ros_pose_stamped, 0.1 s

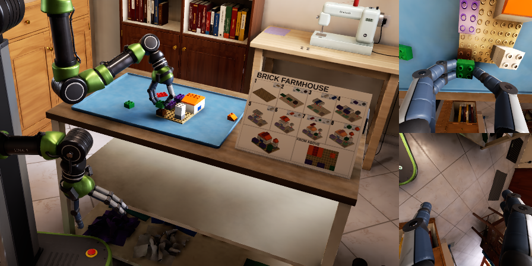R 307 -227 2, 52 -2 -86, 86 -3 52, 126, tips 0 -75 146, 12 74 147, -12 74 147. L 392 407 76, -3 1 -100, 91 -41 -3, 25, tips 0 20 144, 12 -22 146, -12 -22 146. Base. Camera 586 -1149 817, -2 87 -49, 100 6 7
right_pose: {position: {x: 0.3075, y: -0.2266, z: 0.0015}, orientation: {x: 0.692, y: 0.671, z: 0.186, w: 0.193}}
right_gripper: {position: 0.1261}
right_thumb: {thumb_x: 0.0000, thumb_y: -0.0749, thumb_z: 0.1456}
right_index: {index_x: 0.0115, index_y: 0.0737, index_z: 0.1467}
right_middle: {middle_x: -0.0115, middle_y: 0.0737, middle_z: 0.1467}
left_pose: {position: {x: 0.3924, y: 0.4065, z: 0.0761}, orientation: {x: -0.839, y: -0.544, z: 0.010, w: 0.012}}
left_gripper: {position: 0.0251}
left_thumb: {thumb_x: 0.0000, thumb_y: 0.0202, thumb_z: 0.1439}
left_index: {index_x: 0.0115, index_y: -0.0221, index_z: 0.1462}
left_middle: {middle_x: -0.0115, middle_y: -0.0219, middle_z: 0.1464}
base: {forward: 0.0000, left: 0.0000, turn_left: 0.000}

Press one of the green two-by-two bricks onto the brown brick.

right_index: {index_x: 0.0115, index_y: 0.0736, index_z: 0.1468}
right_middle: {middle_x: -0.0115, middle_y: 0.0736, middle_z: 0.1468}
left_pose: {position: {x: 0.3932, y: 0.4193, z: 0.0689}, orientation: {x: -0.838, y: -0.545, z: 0.010, w: 0.015}}
left_gripper: {position: 0.0104}
left_thumb: {thumb_x: 0.0000, thumb_y: -0.0059, thumb_z: 0.1318}
left_index: {index_x: 0.0115, index_y: 0.0018, index_z: 0.1373}
left_middle: {middle_x: -0.0115, middle_y: 0.0029, middle_z: 0.1365}
